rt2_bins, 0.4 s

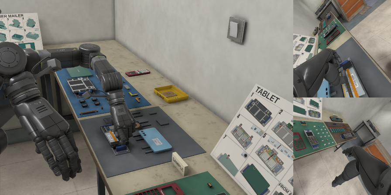R 431 -325 253, 0 0 -100, 88 -48 -1, 96, tips 15 -12 123, 21 106 124, 4 106 125, -13 107 122, -28 104 102. L 483 96 32, 3 1 -100, -51 86 0, 16, tips 17 -25 106, 17 -69 107, 6 -44 74, -10 -41 66, -22 -39 59. Base. Camera 675 -837 647, -10 90 -42, 99 11 2

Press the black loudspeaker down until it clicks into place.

0 128 128 128 128 128 128 0 128 128 128 128 128 128 128 128 128 128 128 128 128 128 128 127 129 128 123 130 201 213 128 128 128 128 128 128 128 128 128 128 128 128 128 128 128 128 128 128
